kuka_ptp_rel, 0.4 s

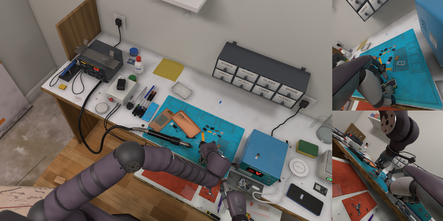R joints -68 -64 -97 139 -70 2 -26, 492 -333 811, 50 30 -81, 70 41 58, 0, tips 35 89 106, 29 117 140, 6 32 67, -9 29 61, -21 30 56. L joints -39 69 9 79 -73 62 119, 612 -215 794, 0 0 -100, -89 -46 0, 7, tips 16 -25 122, 16 -60 123, 7 -35 80, -9 -32 70, -22 -32 62. Torso joints 440. Camera 75 -186 1932, 51 21 -84, 46 -89 6

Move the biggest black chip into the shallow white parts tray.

L: PTP_REL {A1 0.01, A2 0.90, A3 -0.51, A4 0.06, A5 -0.46, A6 -0.78, A7 0.86}
